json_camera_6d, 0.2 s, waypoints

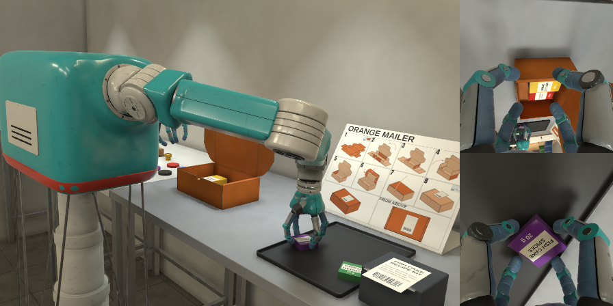R 189 216 1037, -3 98 22, -33 -22 92, 60, tips 0 -36 123, 35 0 123, 0 37 123, -36 0 123. L -202 -46 1496, 29 95 5, 4 -7 100, 56, tips 0 35 123, 35 0 123, 0 -35 123, -35 0 123. Base. Camera 448, 4 -98 -21
{"right": {"position": [0.189, 0.216, 1.037], "rotation": [-0.944, 0.040, -0.328, -0.328, -0.218, 0.919], "gripper": 0.060, "thumb": [0.000, -0.036, 0.123], "index": [0.035, 0.000, 0.123], "middle": [0.000, 0.037, 0.123], "ring": [-0.036, 0.000, 0.123]}, "left": {"position": [-0.202, -0.046, 1.496], "rotation": [-0.955, 0.291, 0.059, 0.041, -0.069, 0.997], "gripper": 0.056, "thumb": [0.000, 0.035, 0.123], "index": [0.035, 0.000, 0.123], "middle": [0.000, -0.035, 0.123], "ring": [-0.035, 0.000, 0.123]}, "base": [0.000, 0.000, 0.000]}

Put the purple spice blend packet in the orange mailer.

{"right": {"position": [0.193, 0.218, 1.032], "rotation": [-0.946, 0.039, -0.320, -0.321, -0.220, 0.921], "gripper": 0.060, "thumb": [0.000, -0.036, 0.123], "index": [0.036, 0.000, 0.123], "middle": [0.000, 0.037, 0.124], "ring": [-0.036, 0.000, 0.123]}, "left": {"position": [-0.202, -0.046, 1.496], "rotation": [-0.955, 0.290, 0.058, 0.038, -0.074, 0.997], "gripper": 0.057, "thumb": [0.000, 0.035, 0.124], "index": [0.036, 0.000, 0.123], "middle": [0.000, -0.035, 0.123], "ring": [-0.035, 0.000, 0.123]}, "base": [0.000, 0.000, 0.000]}
